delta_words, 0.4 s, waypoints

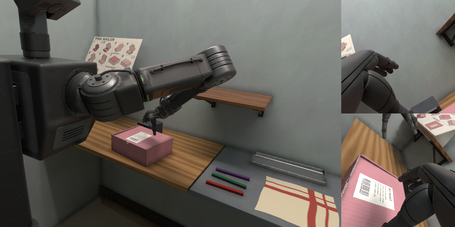R -74 358 942, -15 96 25, -55 -29 78, 81, tips 13 -11 103, 18 89 104, 4 90 105, -10 89 103, -23 85 87. L -253 310 1073, 66 61 45, -40 78 -48, 81, tips 12 10 103, 18 -88 105, 3 -89 106, -11 -90 102, -24 -88 86. Base. Camera 528, 2 29 96, 100 -7 0

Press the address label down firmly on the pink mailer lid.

R right 70 up 18 near 34 tipaway 8 cw 7 tipleft 5t500500500i500499500m500500500r500500500l499503498 L right 0 tipaway 0t501501500i499499500m500500500r500501500l500500500 B500500500
